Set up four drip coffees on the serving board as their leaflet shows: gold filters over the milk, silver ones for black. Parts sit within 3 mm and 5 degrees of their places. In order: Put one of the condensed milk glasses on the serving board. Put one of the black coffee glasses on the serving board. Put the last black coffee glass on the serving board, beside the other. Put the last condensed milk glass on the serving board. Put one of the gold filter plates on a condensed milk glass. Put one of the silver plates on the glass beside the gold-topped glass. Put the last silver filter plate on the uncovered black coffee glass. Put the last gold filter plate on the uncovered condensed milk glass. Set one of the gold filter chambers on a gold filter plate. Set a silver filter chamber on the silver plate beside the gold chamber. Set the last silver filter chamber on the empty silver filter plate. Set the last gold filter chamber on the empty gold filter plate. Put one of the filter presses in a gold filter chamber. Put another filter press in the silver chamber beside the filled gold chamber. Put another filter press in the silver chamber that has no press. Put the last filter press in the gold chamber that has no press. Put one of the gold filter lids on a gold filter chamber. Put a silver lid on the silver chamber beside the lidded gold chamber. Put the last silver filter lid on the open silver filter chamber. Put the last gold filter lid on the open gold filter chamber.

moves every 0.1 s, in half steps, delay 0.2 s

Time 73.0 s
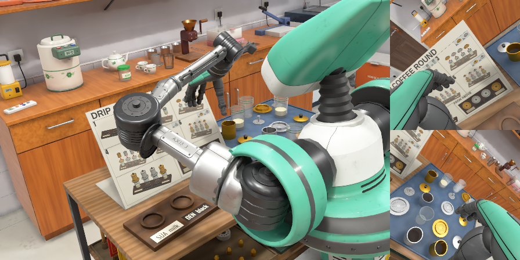C526 R600604539500600500437500578096t515488623i521606624m504606625r487607622l472604602e673611496 L502612520501600500564500423096t515512623i521394624m504394625r487393622l472396602e465583436

hold
L492500486
L478500467
L463500444
L452498426
R499498498 L443498414
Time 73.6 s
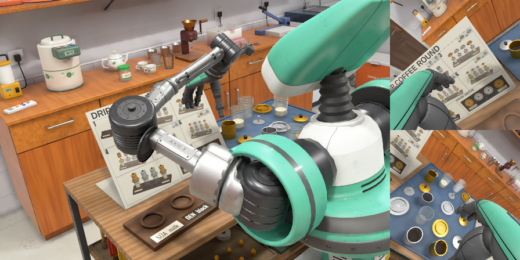C526 R601604539500600500437500578096t515488623i521606624m504606625r487607622l472604602e673611496 L499612515500600500564500423096t515512623i521394624m504394625r487393622l472396602e462583433

L439500409e460514401
L439500407e466516393
L438500405e475518391
L438498405e484518384
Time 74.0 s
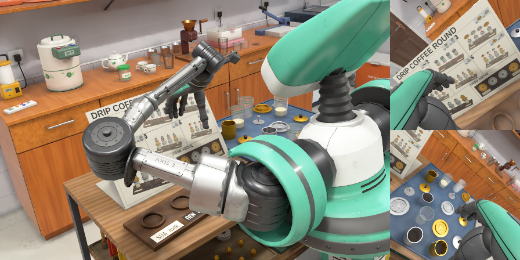C526 R600604539500600500437500578096t515488623i521606624m504606625r487607622l472604602e673612496 L487612498500600501564500423096t515512623i521394624m504394625r487393622l472396602e453587416

L440500405
L439498407
L439500407498502501500
L439500407
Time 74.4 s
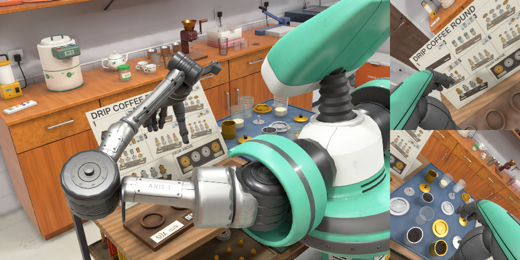C526 R600604539500600500437500578096t515488623i521606624m504606625r487607622l472604602e673611496 L474612478500600501564500423096t515512623i521394624m504394625r487393622l472396602e449591391

L439500407
L439500407
L440500407
L439498407500500500500
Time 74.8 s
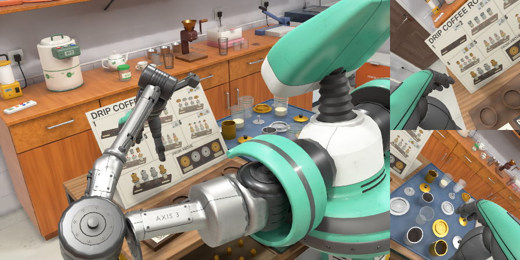C526 R600604539500600500437500578096t515488623i521606624m504606625r487607622l472604602e673611495 L461612459500600500563500422096t515512623i521394624m504394625r487393622l472396602e454596366

L439498407
L439498407e565524428
L439500407e559526444
L440500413
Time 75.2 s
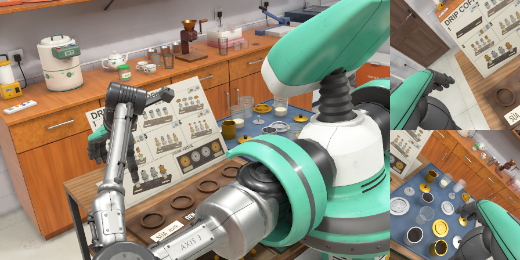C526 R600604539500600500437500578096t515488623i521606624m504606625r487607622l472604602e673611495 L448612439500600500563500422096t515512623i521394624m504394625r487393622l472396602e467600345

L444500418
L453500430
L463498444
L478500465
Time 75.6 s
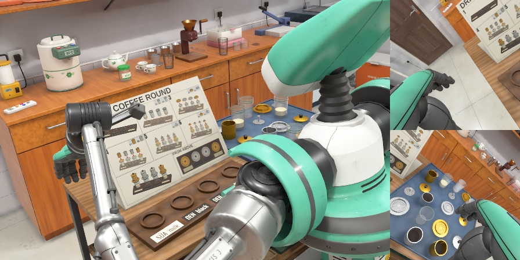C526 R600604539500600500437500578096t515488623i521606624m504606625r487607622l472604602e673611495 L436612421500600500563500422096t515512623i521394624m504394625r487393622l472396602e479605335

hold
L498500499
hold
L500498500
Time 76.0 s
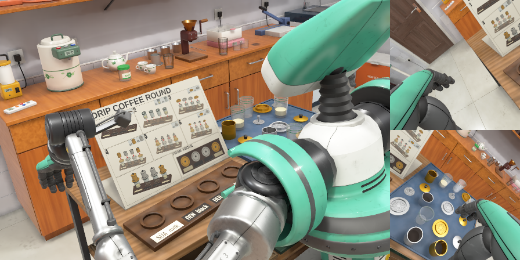C526 R600604539500600500437500578096t515488623i521606624m504606625r487607622l472604602e673611495 L432612415500600500563500422096t515512623i521394624m504394625r487393622l472396602e483606332

hold
hold
hold
L500498500
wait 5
R499500504499500502500
R498502507497500505500e495510505
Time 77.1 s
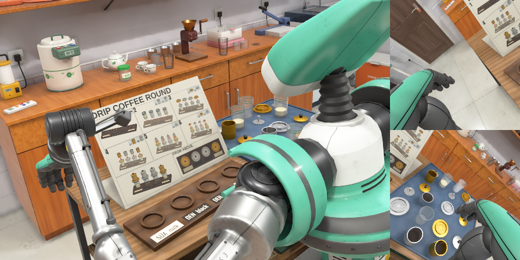C526 R600604539500600500437500578096t515488623i521606624m504606625r487607622l472604602e673611495 L432612415500600500563500422096t515512623i521394624m504394625r487393622l472396602e482606332

R498504509497500505500e495512505
R497504513498502507500e497512503
R496504516496502507500e495510505
R494506516494500508500e493516510
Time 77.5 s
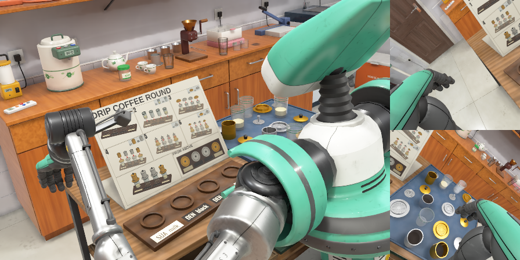C526 R600604541497600498437500578096t515488623i521606624m504606625r487607622l472604602e673613496 L432611415500600500563500422096t515512623i521394624m504394625r487393622l472396602e482606332

R491508519494500510500e491518511
R490510524495500512500e489520511
R488510524493500512500e487520514
R487512527493500512500e487520514
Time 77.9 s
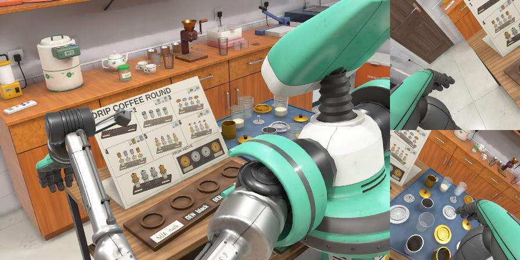C526 R598606544490599494438498578096t515488623i521606624m504606625r487607622l472604602e671616498 L432612415500600500563500422096t515512623i521394624m504394625r487393622l472396602e482606332

R483514528493500512500e485520515
R479514529493500512500e482522518
R473516530493500512500e481522520
R469520531491498513500e477522523
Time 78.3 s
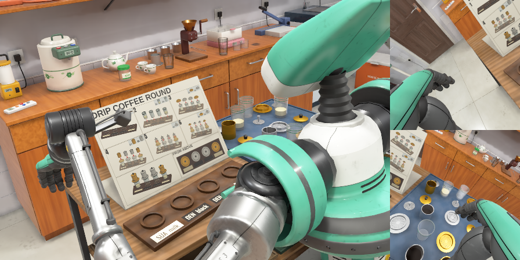C526 R594609550481598489437497578096t515488623i521606624m504606625r487607622l472604602e669620501 L431611415500600500563500422096t515512623i521394624m504394625r487393622l472396602e482606333

R466518533491498513500e474520526
R463516531493498510500e474518526
R459520530493496510500e472516527
R454520529494496508500e469514530
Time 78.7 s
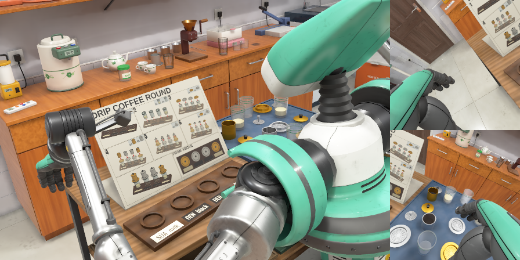C526 R587612556473595482436496577096t515488623i521606624m504606625r487607622l472604602e664624506 L432612415500600500563500422096t515512623i521394624m504394625r487393622l472396602e482606332

R450518531494496508500e467512530
R445518528495496505500e465510531
R443518526497496505500e465506531
R443518526499496502500e465502531
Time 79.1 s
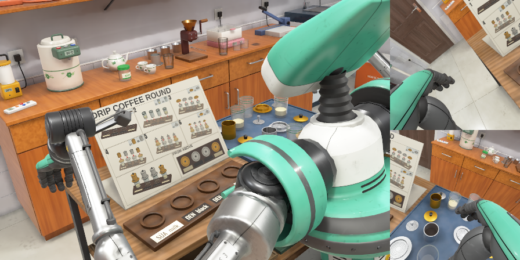C526 R577616563469592476434497575096t515488623i521606624m504606625r487607622l472604602e658626512 L432611415500600500563500422096t515512623i521394624m504394625r487393622l472396602e482606333

R442518524498496501500e465498531
R442516524499496498500e465492531
R444514522501496498500e464490529
R446512521503498497500e466486526
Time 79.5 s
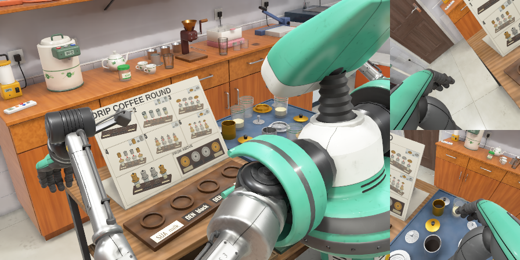C526 R565620568469591473431498572096t515488623i521606624m504606625r487607622l472604602e651626519 L432612415500600500563500422096t515512623i521394624m504394625r487393622l472396602e482606332

R450512522505498495500e470480525
R453512524504498493500e472476525
R459512524506500492500e475474522
R463510525508500492500e478472519
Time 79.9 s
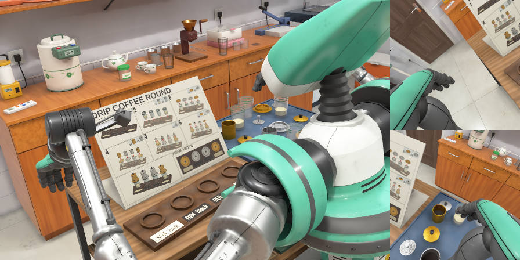C526 R554623573474593474429500570096t515488623i521606624m504606625r487607622l472604602e643623525 L432612415500600500563500422096t515512623i521394624m504394625r487393622l472396602e482606332

R470508525510502491500e482470516
R477506527510502491500e485470513
R481504528512504490500e485468513
R487504529511504489500e488468510
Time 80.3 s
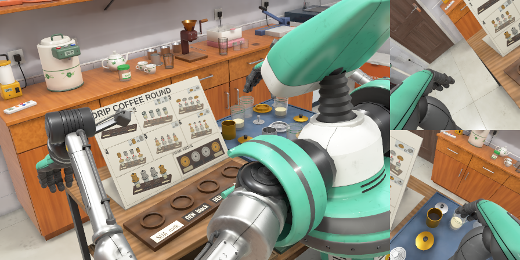C526 R546625578481596479429501570096t515488623i521606624m504606625r487607622l472604602e638617530 L431612415500600500563500422096t515512623i521394624m504394625r487393622l472396602e482606333

R492502529509504489500e490470507
R496498530510504491500e490470507
R500498531512506490500e495472504
R504498530512506490500e495474504
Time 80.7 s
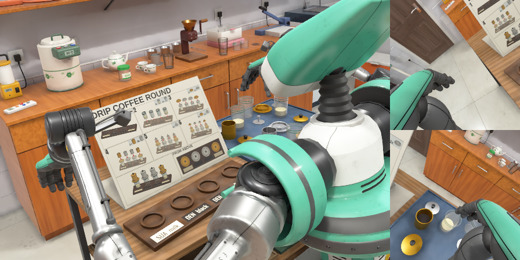C526 R544626585488598486431502572096t515488623i521606624m504606625r487607622l472604602e634610532 L431611415500600500563500422096t515512623i521394624m504394625r487393622l472396602e482606332

R508496527510506491500e495476504
R509496524508504492500e498480501
R508494523509504493500e498480501
R508494521507504494500e496482501
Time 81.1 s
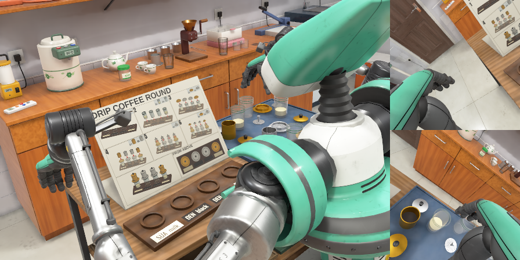C526 R545626591495600494434501575096t515488623i521606624m504606625r487607622l472604602e633605533 L432612415500600500563500422096t515512623i521394624m504394625r487393622l472396602e482606332

R509496516505504496500e500486500
R508496514505504496500e500488500
R508496512e500490500
R504498507503502497500
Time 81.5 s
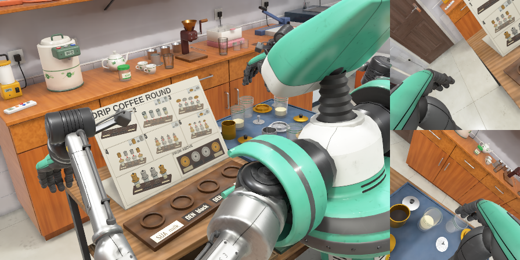C526 R547625595499600498436500577096t515488623i521606624m504606625r487607622l472604602e632601533 L432612415500600500563500422096t515512623i521394624m504394625r487393622l472396602e482606332

hold
hold
R500498500
Rr500499500
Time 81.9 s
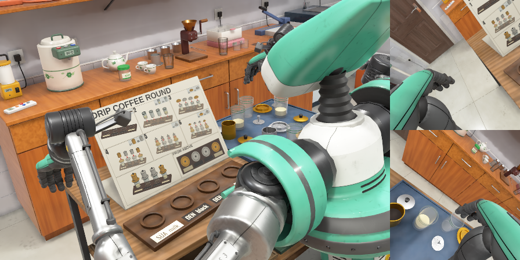C526 R548624597500600500437500578096t515488623i521606624m504606625r487607622l472604602e632600533 L431612415500600500563500422096t515512623i521394624m504394625r487393622l472396602e482606333

Ri501500500m501500500r500480501l501492504
Ri502500500m502500500r501448487l503463506
Ri502500500r502439457l507439486
Rr502461448l506449460
Rr502488463l504476457
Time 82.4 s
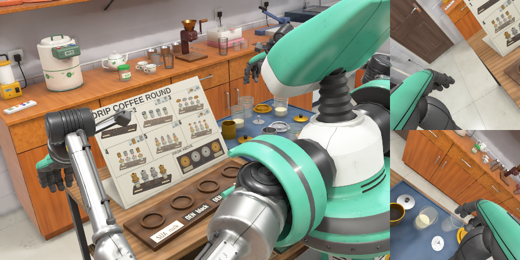C526 R548624597500600500437500578096t515488623i523605624m505606625r488565615l474577609e632600533 L432612415500600500563500422096t515512623i521394624m504394625r487393622l472396602e482606333

Rr501499489l500497473
Rr500500498
R498498501t500502501i500494501m500497500r500500497l500501496
R481494505500496500500t500508501i500489501m500492500
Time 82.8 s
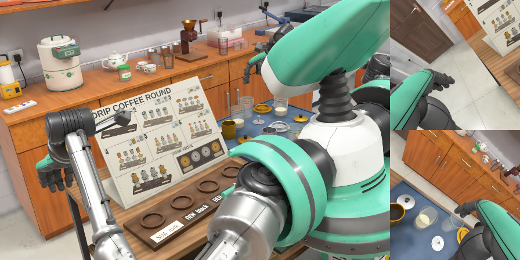C526 R548624597500600500437500578096t515488623i523606624m506606625r490540570l479539562e632600533 L432612415500600500563500422096t515512623i521394624m504394625r487393622l472396602e482606333

R460488513500490500500t500511501i500487500m500488500
R439496521500484500500t500512501i501495500m500488500 L500500500
R430514524500478500500t500505500i501497500m500495500
R439544521500474500500i500498500m501500500
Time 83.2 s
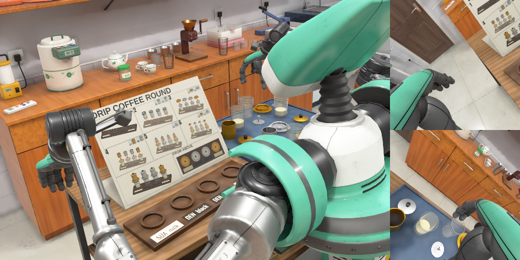C526 R542623599500600500433500575081t515497624i523592625m506596625r490540566l478539560e628599535 L432611415500600500563500422096t515512623i521394624m504394625r487393622l472396602e482606332

R461566515502476499500t500507500i500494500m500497500r500500499l500500499
R481568507502482499500t500502500i500499500m500498500
R494556502501488502500i500501500
R500532500501494502500
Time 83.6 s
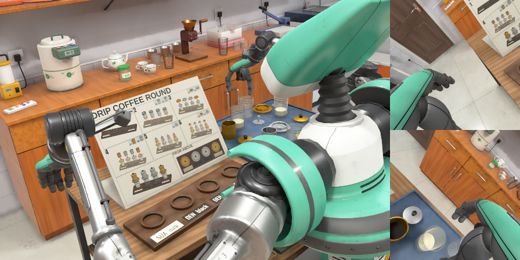C526 R531633602501600500422501562070t515504625i524588625m506591625r490540566l478540560e616602537 L431612415500600500563500422096t515512623i521394624m504394625r487393622l472396602e482606333

Rr500500501
hold
hold
R496514499
R491528496e498502501
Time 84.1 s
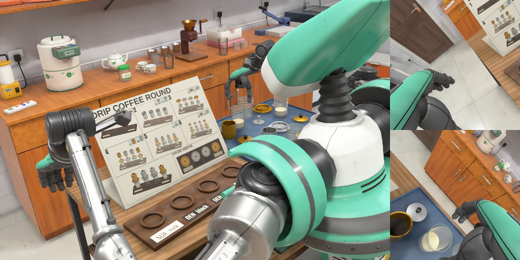C526 R531639603500600500419500559072t515503624i524590625m506591625r490540566l478540559e616605537 L432612415500600500563500422096t515512623i521394624m504394625r487393622l472396602e482606332

R491538496
R495536497t500503500i500497500m500497500
R498536499t500502500i500498500m500499500
R500530500t500508500i500495500m500496499r500501498l501500499
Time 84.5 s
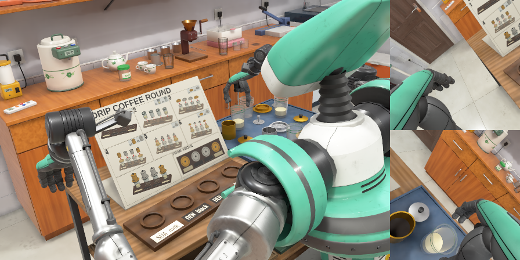C526 R529643602500600500419500559072t515503624i524590625m506591625r490540566l478540559e616606537 L432612415500600500563500422096t515512623i521394624m504394625r487393622l472396602e482606332

R500522500t499500500i500499500m500499500r500501500l501500500
R500514500t500507500i500496500m500496500r500500499
Rt500499500i500499500m500499500r500500501
Ri500500501m500499500
